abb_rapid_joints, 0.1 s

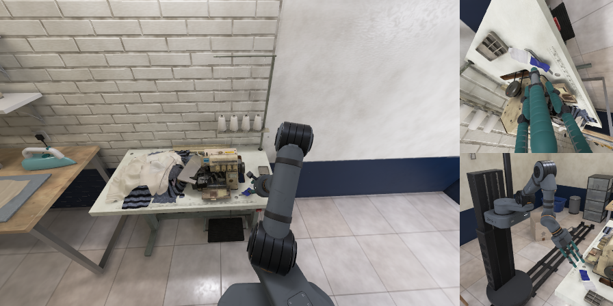R joints -21 41 43 137 131 43 -93, 618 24 850, 58 18 -79, -79 -10 -60, 44. Torso joints 752. Base. Camera 25 168 1596, 77 -2 -64, -2 -100 0
MoveAbsJ [-21.2,41.3,42.6,137.3,130.9,43.4,-93.1], vmax, fine, tool0;
g_MoveTo 43.6;
Set_torso [751.7];
Set_base [0.0,0.0,0.0];

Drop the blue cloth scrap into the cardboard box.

MoveAbsJ [-25.5,43.1,47.4,132.9,137.7,44.2,-100.8], vmax, fine, tool0;
Set_base [0.0,-0.1,0.0];
